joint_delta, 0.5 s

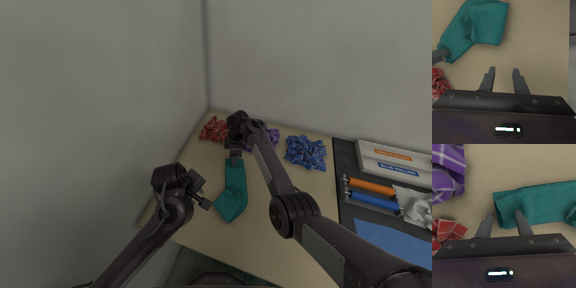R joints 42 -9 -5 48 -36 -95 -42, 607 -78 825, -6 0 -100, -100 5 6, 43. L joints 2 13 -41 123 55 -103 39, 399 68 895, 23 -19 -95, -71 63 -30, 34. Torso joints 757. Base. Head 0 49. Camera 134 0 1466, 66 0 -75, 0 -100 0

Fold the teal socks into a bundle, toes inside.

R501506487480507524498500 L500499501499500500499500 B500500500
